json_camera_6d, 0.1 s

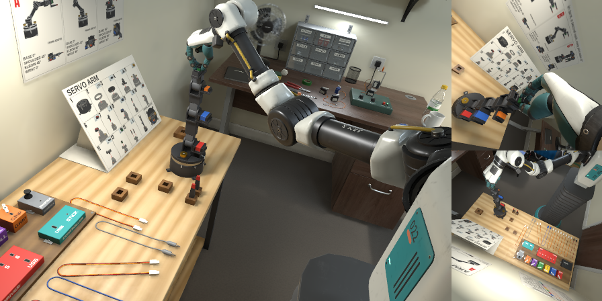R -81 -260 1026, -9 60 80, -92 -35 16, 7, tips 16 34 124, 24 55 126, 7 56 125, -11 43 56, -22 42 51. Base. Camera 758, 17 -82 -55
{"arm": {"position": [-0.081, -0.260, 1.026], "rotation": [-0.379, 0.721, -0.580, -0.921, -0.353, 0.163], "gripper": 0.007, "thumb": [0.016, 0.034, 0.124], "index": [0.024, 0.055, 0.126], "middle": [0.007, 0.056, 0.125], "ring": [-0.011, 0.043, 0.056], "little": [-0.022, 0.042, 0.051]}, "base": [0.000, 0.000, 0.000]}

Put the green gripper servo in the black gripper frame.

{"arm": {"position": [-0.080, -0.259, 1.026], "rotation": [-0.379, 0.721, -0.580, -0.921, -0.353, 0.164], "gripper": 0.000, "thumb": [0.017, 0.046, 0.121], "index": [0.022, 0.049, 0.124], "middle": [0.006, 0.051, 0.123], "ring": [-0.011, 0.043, 0.056], "little": [-0.022, 0.042, 0.051]}, "base": [0.000, 0.000, 0.000]}
